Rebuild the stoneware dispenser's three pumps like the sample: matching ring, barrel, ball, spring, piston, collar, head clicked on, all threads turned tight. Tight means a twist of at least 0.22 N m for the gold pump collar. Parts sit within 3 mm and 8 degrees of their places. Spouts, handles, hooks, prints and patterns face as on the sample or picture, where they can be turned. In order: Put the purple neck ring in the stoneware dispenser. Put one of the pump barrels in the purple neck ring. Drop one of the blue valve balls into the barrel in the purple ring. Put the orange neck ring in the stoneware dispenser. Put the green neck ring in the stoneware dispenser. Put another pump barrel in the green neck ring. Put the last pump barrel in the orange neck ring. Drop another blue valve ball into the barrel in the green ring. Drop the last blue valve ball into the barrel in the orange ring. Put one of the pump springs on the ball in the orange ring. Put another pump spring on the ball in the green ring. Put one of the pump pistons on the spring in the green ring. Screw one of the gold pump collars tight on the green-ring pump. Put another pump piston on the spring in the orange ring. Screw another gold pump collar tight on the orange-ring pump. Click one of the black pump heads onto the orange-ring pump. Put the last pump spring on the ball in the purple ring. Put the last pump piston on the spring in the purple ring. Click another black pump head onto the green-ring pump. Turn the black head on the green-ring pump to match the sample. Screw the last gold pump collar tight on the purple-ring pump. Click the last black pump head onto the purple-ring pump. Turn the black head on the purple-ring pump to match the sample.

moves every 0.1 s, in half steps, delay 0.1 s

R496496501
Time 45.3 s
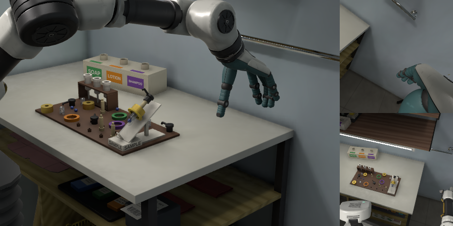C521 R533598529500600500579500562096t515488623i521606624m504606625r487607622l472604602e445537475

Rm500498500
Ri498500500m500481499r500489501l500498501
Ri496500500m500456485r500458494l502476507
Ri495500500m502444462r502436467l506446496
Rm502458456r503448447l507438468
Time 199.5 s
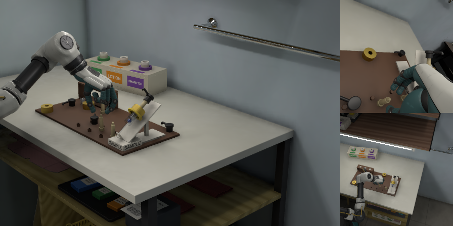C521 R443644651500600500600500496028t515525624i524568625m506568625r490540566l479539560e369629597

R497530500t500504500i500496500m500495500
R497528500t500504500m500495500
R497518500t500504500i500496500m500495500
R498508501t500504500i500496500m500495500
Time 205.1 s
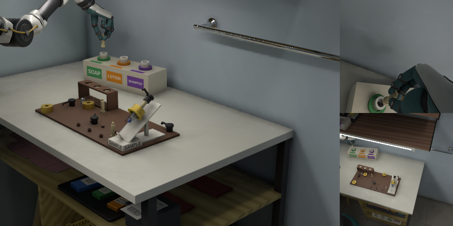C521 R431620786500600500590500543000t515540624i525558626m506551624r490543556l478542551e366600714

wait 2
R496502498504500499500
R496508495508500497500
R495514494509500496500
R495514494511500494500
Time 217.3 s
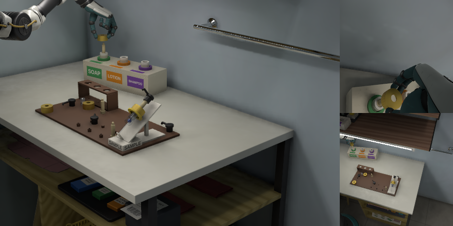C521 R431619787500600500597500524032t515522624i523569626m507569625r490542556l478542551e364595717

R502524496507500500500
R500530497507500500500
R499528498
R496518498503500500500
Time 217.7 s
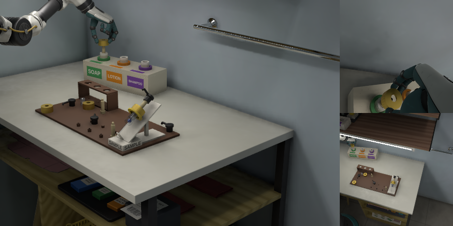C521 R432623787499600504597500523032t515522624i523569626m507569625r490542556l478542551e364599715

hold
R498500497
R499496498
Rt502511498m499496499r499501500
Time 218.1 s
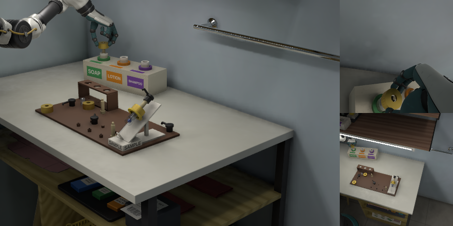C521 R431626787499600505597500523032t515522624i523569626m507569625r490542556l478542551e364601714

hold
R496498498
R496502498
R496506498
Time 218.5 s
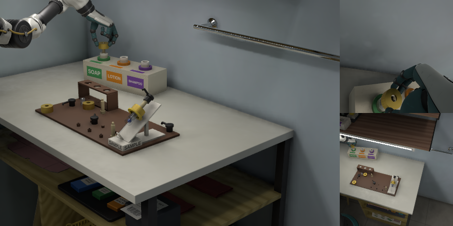C521 R431626787499600505597500523032t515522624i523569626m506568625r490543556l478542551e364601714

R496508498
R498508497
R498508497
R498508497
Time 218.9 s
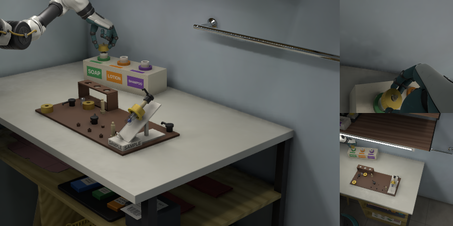C521 R431629787499600505597500523032t515522624i523569626m506568625r490543556l478542551e364602713

R496508498
R496508498
R496508498t500511498i500493498l500500499
R496508498
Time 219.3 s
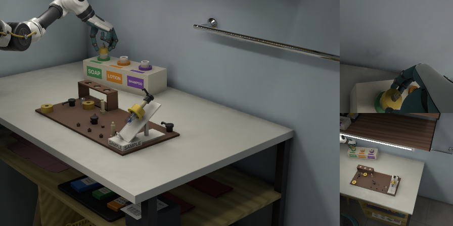C521 R431631786499600505597500523032t515522624i523569626m506568625r490543556l478542551e364603713

R496508498
R498508497
R498504497
hold
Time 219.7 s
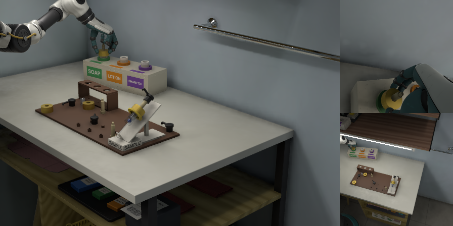C521 R431633786499600505597500523032t514522624i524569625m506569625r490543556l478542551e364604712

hold
R496498498500516500500
R496498498498528501500
R496498498498524501500
hold
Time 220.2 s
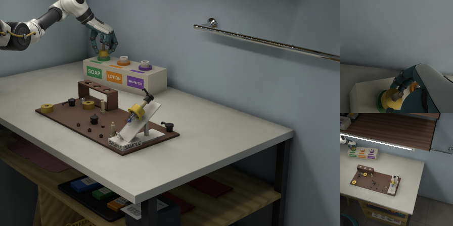C521 R431634786499600505599500514031t514522624i524569625m506569625r490543556l478542551e363602714

hold
hold
R496496501496490498500t501505499i499496499m500498500
R494494502490478497500t499500500i500499500m500499500
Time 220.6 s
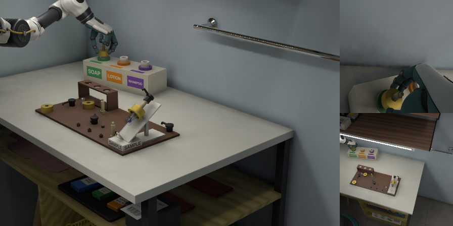C521 R431634786499600505599500510031t513522624i524569625m506569625r490543556l478542551e363600715

R494494502492470499500t500498500i500502500m500502500
R494496502497470500500t500496500i500504500m500504500
R484496509500480500500t501494500i500506500m500506500r500499502l500499501
R476496515t501497500i500506500m500507500r500499504l501498505
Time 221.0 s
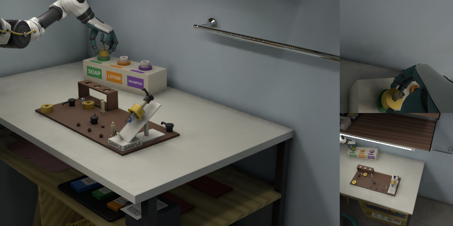C521 R431633786500600500597500524035t513521624i524571625m506570625r490543556l478542551e363602714

R481494501500496500500i500503500m501505499l501499504
R496494481r500499506l501498504
R507496465500496500500i499499500l501499504
R509496461500496500500t501500500m500496499r500499504l500499504
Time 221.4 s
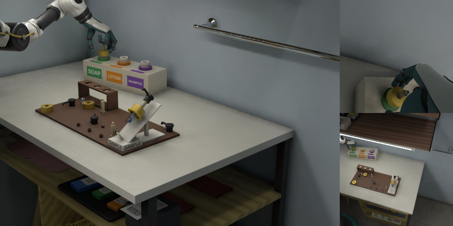C521 R428634787500600500595500531047t514517624i524577625m507582625r490541561l478540555e362604713

R503496460500496500500m500496500r500499503
R493496460500496500500r500500502
R483496467500496500500i499493499r500500501l501500501
R479496475500494500500i499492499
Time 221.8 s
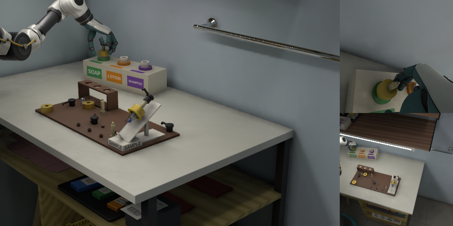C521 R430634780500600500594500534047t515517624i524581626m507577625r490540565l478539559e364611708

R502496489
R530496503500494500500i500492499
R557496523i500494499
R565496534500496500500i500501500
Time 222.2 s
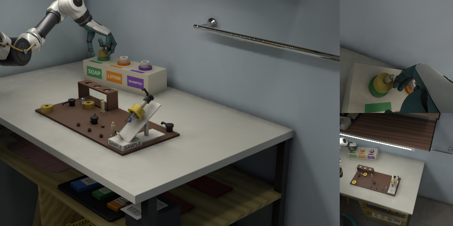C521 R429634777500600500593500537043t515517624i523575625m507577625r490540566l479539559e366613706

R543496535500496500500i500503501
R515494527502494499500i501504501
R485494513502494499500
R471494504502496499500
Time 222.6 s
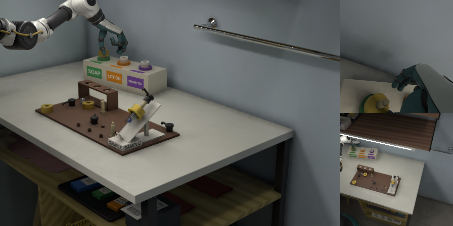C521 R440634784499600500591501540045t514516624i523575625m507577625r490540566l479539559e369601711

R462496509502496499500t503502500
R463496517502496499500t504501500
R469496525500494500500t505501501
R480496527t507502501
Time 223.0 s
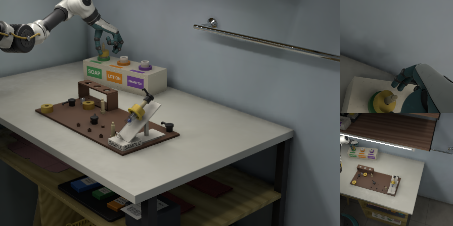C521 R434634786500600500590500543045t511516624i524576625m507577625r490540566l479539559e367604711

R489496526500496500500t507503501
R491496519502496499500t506505500
R478494501502496499500
R467496482500496500500t500504499
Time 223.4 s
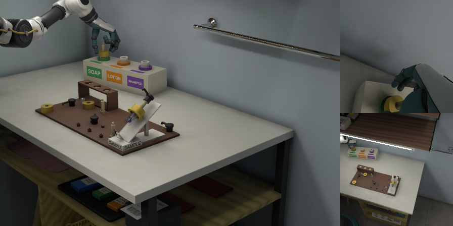C521 R432634790500600500589500546046t517515625i524576625m507577625r490540566l479539559e365600714

R475496469500494500500t497500499
R497496465
R513498463500496500500t497498500m499497500
R517498463498496501500m499494499
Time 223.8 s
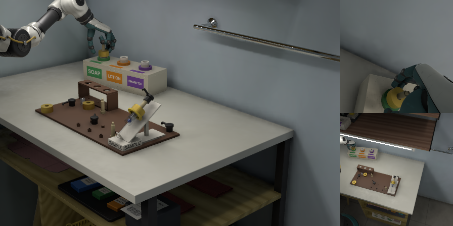C521 R428634787500600501587499549045t517519624i524576625m507581626r490540566l479539559e364608710

R510496463498496501500
R501496462498496501500i498495500
R489498466500496500500m500501500
R484498472500496500500i498492499
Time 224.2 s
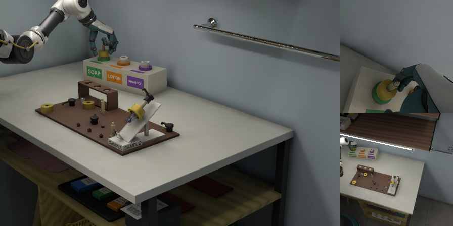C521 R431634780500600501585500552046t515517624i525581626m506575625r490540566l479539559e367613705

R502498489500494500500i499492499
R529498509i500491499
R551496532500494500500
R554496547i501501500
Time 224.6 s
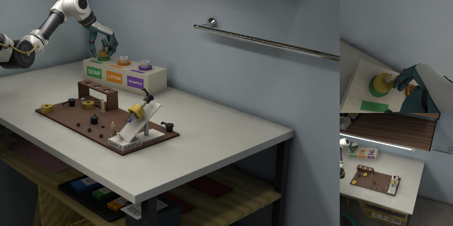C521 R432634778500600501584500555043t515517624i523574625m506577625r490540566l479539559e369614703

R537496543500496500500i501504500
R511494529499496498500
R486496511500494497500
R471494501502494499500
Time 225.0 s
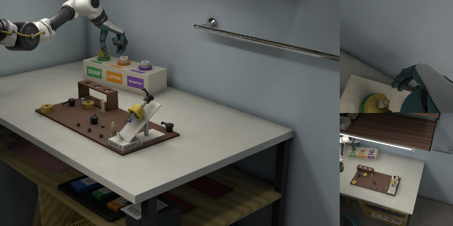C521 R440634786499600499582501557045t514516624i524576625m506577625r490540566l479539559e371601710

R462496503
R462496509500496500500t504501500
R470496510t505500500
Rt507502500
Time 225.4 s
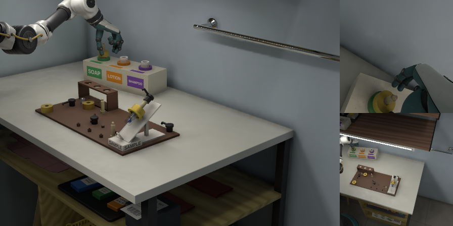C521 R435634786500600500580500560045t511516624i524576625m506577625r490540566l479539559e369605709

hold
Rt506504500
hold
hold
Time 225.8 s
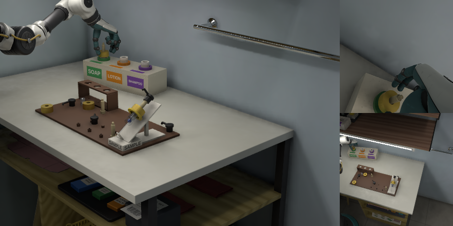C521 R433634787500600500580500561046t515515624i524576625m506577625r490540566l479539559e368606709

Rt503505500
Rt503506500
R493496508
R486496518503498500500t502506500
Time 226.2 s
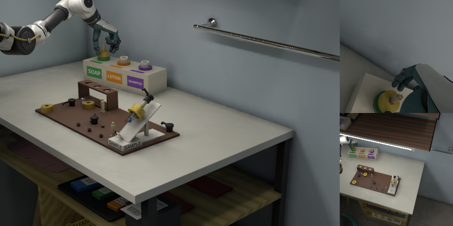C521 R433634787500600500580500561046t516515624i524576625m506577625r490540566l479539559e368606709

R485496523503496500500t502507500
R488496521500494500500t502508500
R484494505
R471494481500496500500
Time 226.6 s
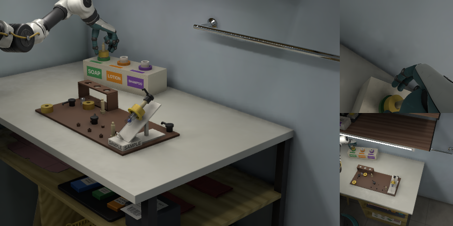C521 R431634791499600500578500563045t517516625i524576625m506577625r490540566l479539559e367603711

R478498467502496499500t500504499
R498496464500494500500t498498500
R516496468500496500500t497496500
R522496469500496500500t498495500m499496500
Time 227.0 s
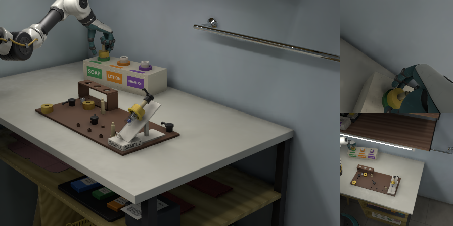C521 R428634787500600501576500565041t518522624i524576625m507580625r490540566l479539559e366610707

R517498465500496500500m499496500
R511496462498496501500i499497500
R500498463498496501500i498495500m501500500
R491498467500496500500i498493500m500501500
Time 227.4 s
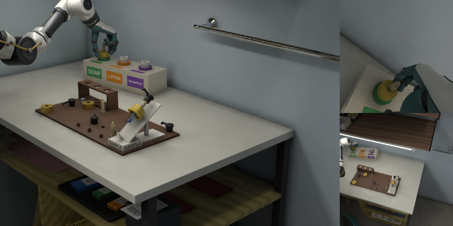C521 R432634781500600501574500567046t515517624i525581625m506576625r490540566l479539559e370613703

R498498484500494500500i499492500m500501500
R520496507i500491500
R539496533498494501500
R542496551i501499500
